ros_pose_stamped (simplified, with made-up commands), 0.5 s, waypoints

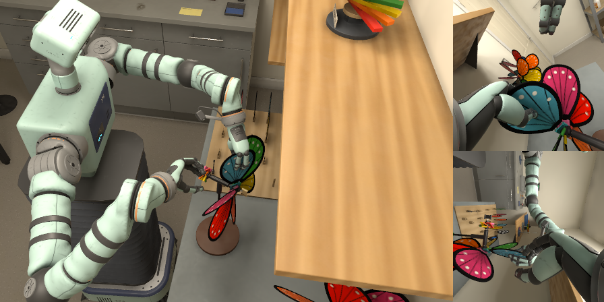R 416 -284 1281, 70 22 -67, -8 97 23, 26, tips 13 20 104, 20 59 106, 5 58 105. L 508 -176 1214, 5 -8 -100, -48 87 -9, 0, tips 13 -34 103, 20 -43 106, 5 -43 105. Base. Camera 480 -810 1994, -1 66 -75, 100 5 3
right_pose: {position: {x: 0.4156, y: -0.2845, z: 1.2810}, orientation: {x: 0.007, y: 0.915, z: 0.124, w: 0.384}}
right_gripper: {position: 0.0255}
right_thumb: {thumb_x: 0.0127, thumb_y: 0.0203, thumb_z: 0.1043}
right_index: {index_x: 0.0199, index_y: 0.0585, index_z: 0.1055}
right_middle: {middle_x: 0.0054, middle_y: 0.0583, middle_z: 0.1048}
left_pose: {position: {x: 0.5084, y: -0.1762, z: 1.2143}, orientation: {x: -0.246, y: 0.968, z: -0.045, w: 0.013}}
left_gripper: {position: 0.0000}
left_thumb: {thumb_x: 0.0135, thumb_y: -0.0342, thumb_z: 0.1029}
left_index: {index_x: 0.0205, index_y: -0.0427, index_z: 0.1056}
left_middle: {middle_x: 0.0052, middle_y: -0.0427, middle_z: 0.1048}
base: {forward: 0.0000, left: 0.0000, turn_left: 0.000}

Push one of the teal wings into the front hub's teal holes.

right_pose: {position: {x: 0.4158, y: -0.2840, z: 1.2809}, orientation: {x: 0.006, y: 0.915, z: 0.123, w: 0.385}}
right_gripper: {position: 0.0256}
right_thumb: {thumb_x: 0.0128, thumb_y: 0.0201, thumb_z: 0.1043}
right_index: {index_x: 0.0199, index_y: 0.0582, index_z: 0.1051}
right_middle: {middle_x: 0.0053, middle_y: 0.0585, middle_z: 0.1049}
left_pose: {position: {x: 0.5084, y: -0.1762, z: 1.2083}, orientation: {x: -0.248, y: 0.968, z: -0.045, w: 0.016}}
left_thumb: {thumb_x: 0.0216, thumb_y: -0.0783, thumb_z: 0.0644}
left_index: {index_x: 0.0099, index_y: -0.0135, index_z: 0.0855}
left_middle: {middle_x: 0.0023, middle_y: -0.0177, middle_z: 0.0853}
